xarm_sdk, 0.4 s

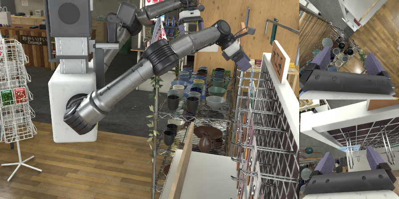R 700 -135 1668, 66 -25 -71, -35 -94 0, 88. L 567 255 1734, 14 -30 -94, -97 -22 -8, 94. Base. Camera 161 -1319 1986, 12 92 -37, 99 -11 3
right.set_servo_cartesian([700.3, -134.9, 1668.2, 179.9, -44.8, -20.5])
right.set_gripper_position(797)
left.set_servo_cartesian([566.5, 255.1, 1734.2, -175.3, -18.6, -79.0])
left.set_gripper_position(850)
base.move(0.0, 0.0, 0.0)

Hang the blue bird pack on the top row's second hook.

right.set_servo_cartesian([725.0, -143.9, 1643.6, 180.1, -45.3, -20.6])
right.set_gripper_position(743)
left.set_servo_cartesian([566.6, 255.1, 1734.2, -175.3, -18.6, -79.0])
base.move(-0.1, 0.0, 0.0)
